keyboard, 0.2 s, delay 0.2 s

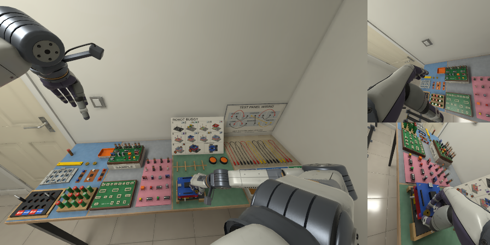R 70 696 334, 1 100 -1, -84 1 55, 6, tips 15 32 124, 16 63 125, 7 44 75, -10 40 66, -21 39 60. L -335 199 365, 0 100 0, 61 0 -80, 96, tips 15 12 123, 21 -106 124, 4 -106 125, -13 -107 122, -28 -104 102. Base. Camera 787, 0 57 82, 100 0 0

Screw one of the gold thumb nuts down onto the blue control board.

R> e23 x6 thumb 1 5 -2 index 1 -5 -2 middle 0 0 -2 ring 0 0 -1 little 0 0 -1
